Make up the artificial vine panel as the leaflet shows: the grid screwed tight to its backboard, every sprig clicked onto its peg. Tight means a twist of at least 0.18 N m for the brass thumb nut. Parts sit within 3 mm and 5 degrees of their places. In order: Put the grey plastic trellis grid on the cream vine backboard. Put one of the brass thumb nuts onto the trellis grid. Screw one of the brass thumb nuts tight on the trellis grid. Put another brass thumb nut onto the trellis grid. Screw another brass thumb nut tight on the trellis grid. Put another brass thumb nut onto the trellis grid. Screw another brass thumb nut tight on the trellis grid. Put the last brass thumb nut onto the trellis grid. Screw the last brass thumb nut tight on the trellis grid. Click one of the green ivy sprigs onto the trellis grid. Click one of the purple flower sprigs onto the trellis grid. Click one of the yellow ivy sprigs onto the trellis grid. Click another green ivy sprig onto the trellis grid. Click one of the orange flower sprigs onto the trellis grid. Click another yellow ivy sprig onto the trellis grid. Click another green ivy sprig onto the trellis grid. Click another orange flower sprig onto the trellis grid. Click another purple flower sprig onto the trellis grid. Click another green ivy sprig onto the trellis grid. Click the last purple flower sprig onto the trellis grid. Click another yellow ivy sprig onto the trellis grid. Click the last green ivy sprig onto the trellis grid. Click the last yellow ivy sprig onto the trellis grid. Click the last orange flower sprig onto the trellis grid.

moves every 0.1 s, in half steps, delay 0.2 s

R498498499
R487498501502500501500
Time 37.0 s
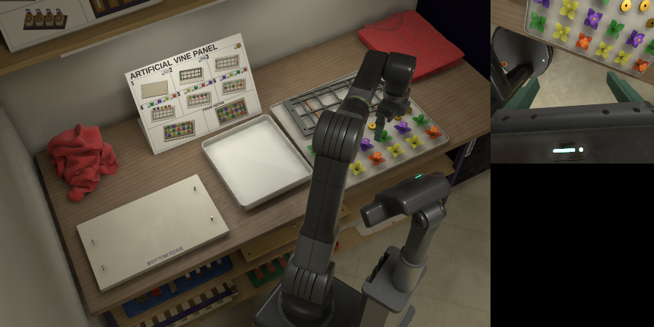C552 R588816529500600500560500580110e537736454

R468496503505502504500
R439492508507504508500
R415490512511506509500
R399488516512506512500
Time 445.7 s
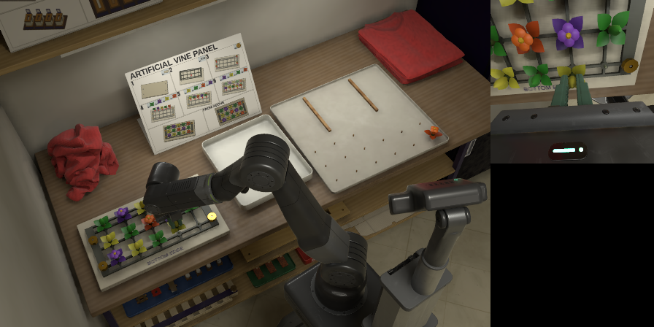C552 R428856473500600501589500545012e497743442

hold
hold
R504498502
R505498502
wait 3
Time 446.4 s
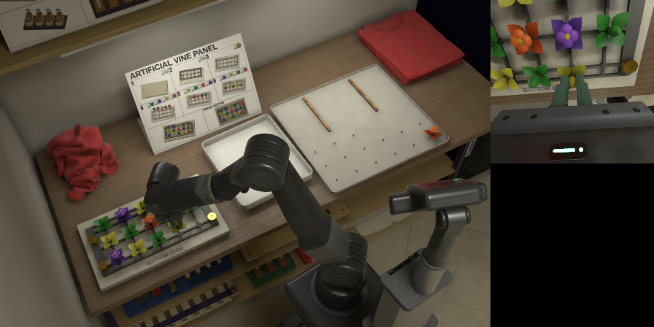C552 R428856474500600501589500545012e497743442

R502508496
R502518495
R502522496
R503518499
R503516499
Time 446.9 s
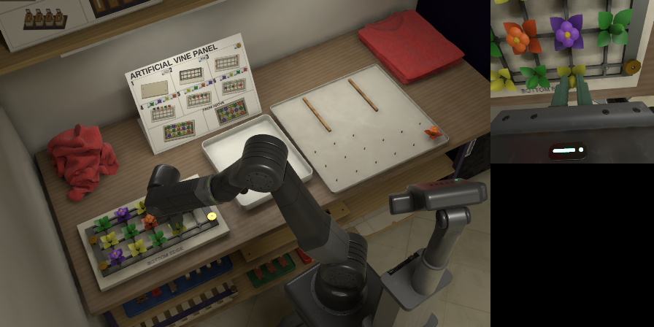C552 R428858473500600501589500545012e496744442

R503514499
R502508501
hold
R503502499
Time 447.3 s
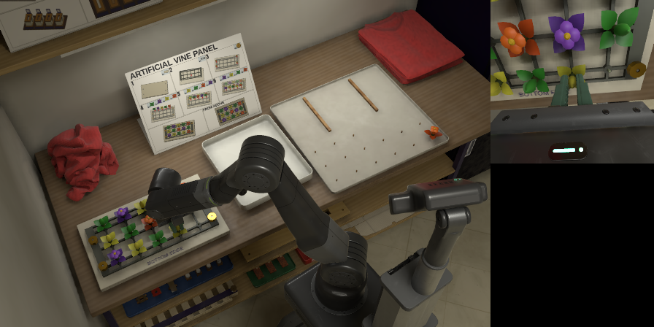C552 R428861473500600501589500545012e494745443

R503498499
R503496499
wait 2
R503500499
R503502499500498500532
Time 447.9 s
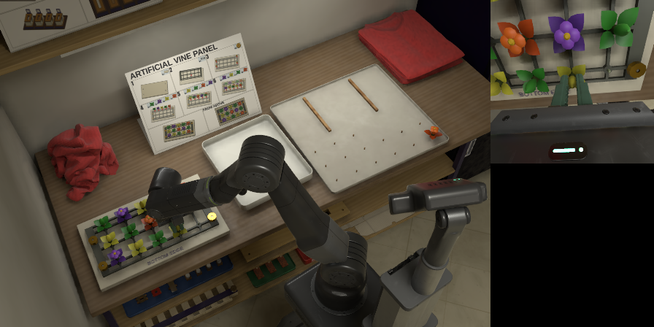C552 R428861473500600501589500545012e494745443

hold
hold
R503502499
hold
hold
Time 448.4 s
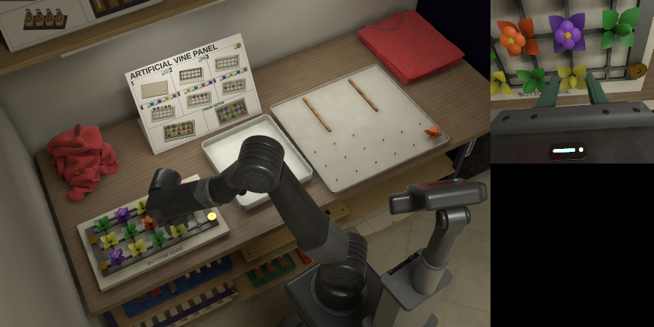C552 R428862473500600500589500546044e494745443

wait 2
R502478501
R504456502
R515438505
R530432511
R557446524
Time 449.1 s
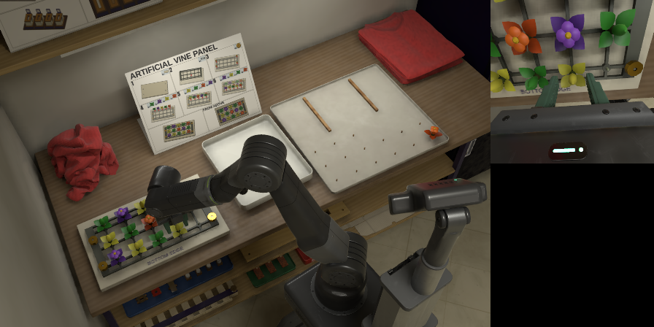C552 R428858473500600501589500546044e496743442

R583468535
R598488545
R603500544
R605504545
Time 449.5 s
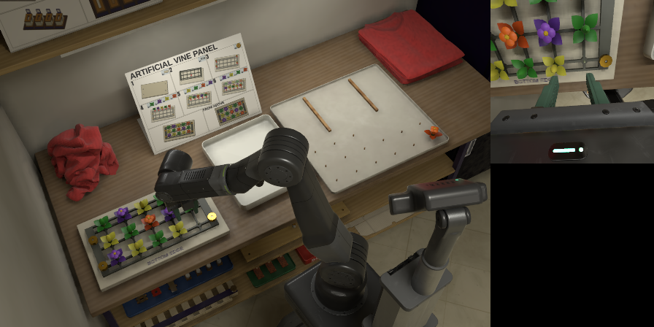C552 R440847478499600500589500546044e509738442

R605504545
R603506544
R603506544
R602506546
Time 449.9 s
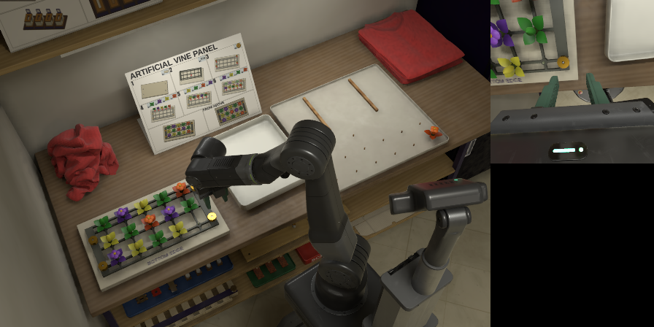C552 R461847488499600500589501546044e522734443

R602506546
R602506546
R605504545
R604506547
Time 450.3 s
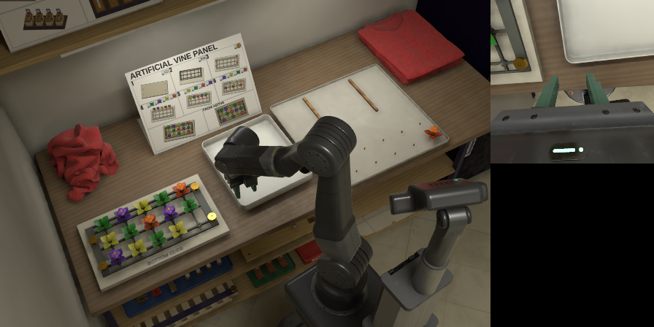C552 R483849497499600500589501546044e531732444

R602506546
R602506546
R602506546
R602506546
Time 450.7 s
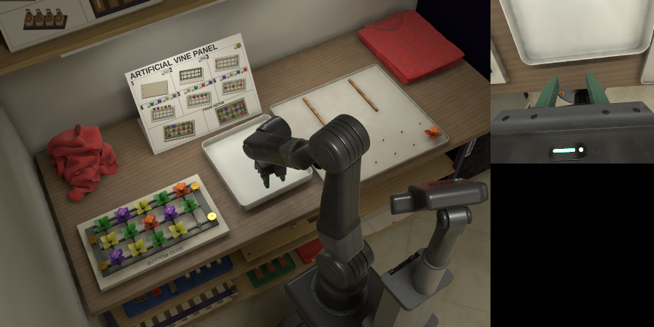C552 R505850507499600500589501546044e537731444

R602506546
R604506547
R604506547
R602506546
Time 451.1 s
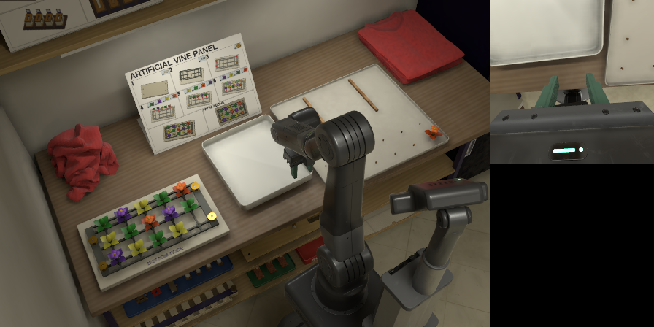C552 R527852517499600500589501546044e540731449

R602504546
R603504549
R603506549501502498500
R602506546
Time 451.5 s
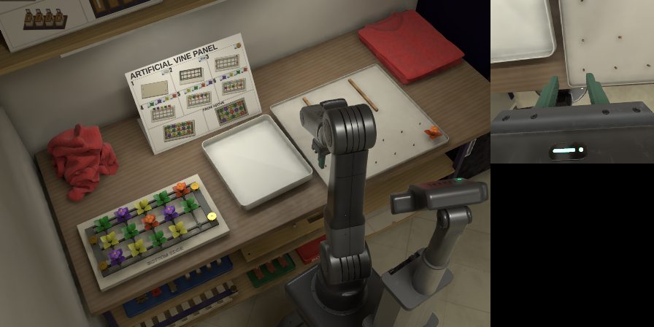C552 R549853526499600500589501546044e544733457

R602506546
R602506546
R604506547
R604506547
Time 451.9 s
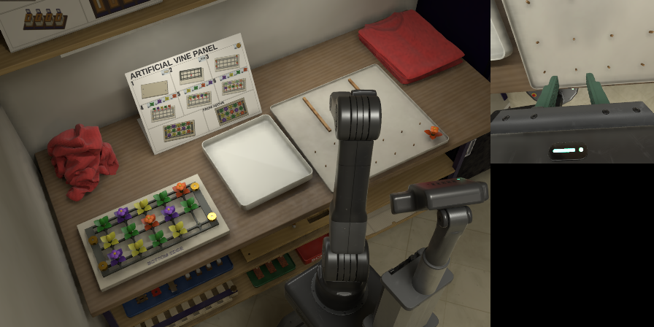C552 R571854536499600500589501545044e550736468

R602506546
R600506545
R600504545
R600504545
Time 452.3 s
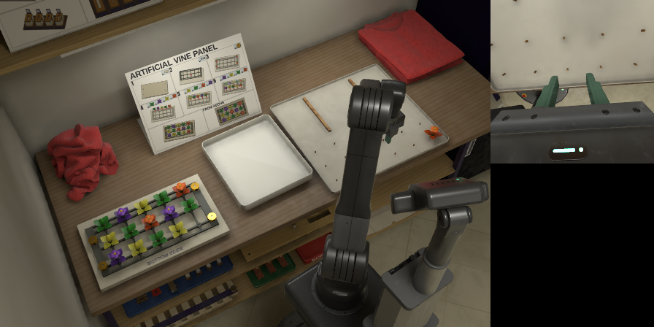C552 R593856546499600500589501545044e560742479

R601506544
R601506544
R599504543501500498500
R594504540
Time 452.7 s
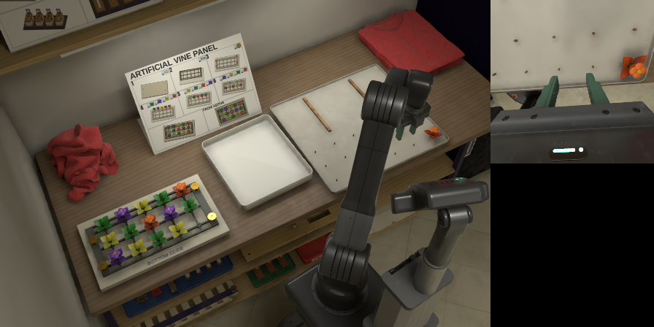C552 R615857556499600500589501545044e571750490

R585504536
R564502529
R540502518
R516500507
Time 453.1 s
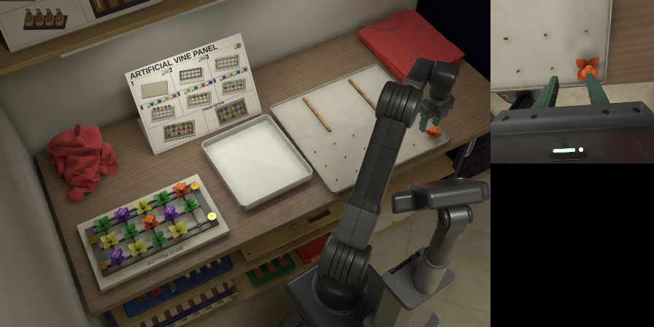C552 R635858565499600500589501546044e583760499

R504498500
hold
hold
hold
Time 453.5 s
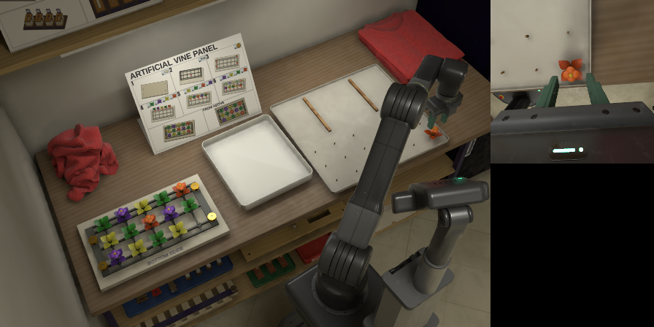C552 R641859568499600500589500545044e586764501

hold
R496498498
R495498498
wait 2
R499500497
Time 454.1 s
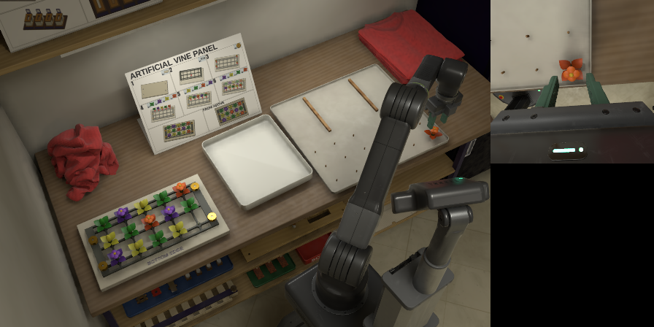C552 R640859567500600500589500545044e586764501

hold
R499504497
R499516497
R499528497
R499534497
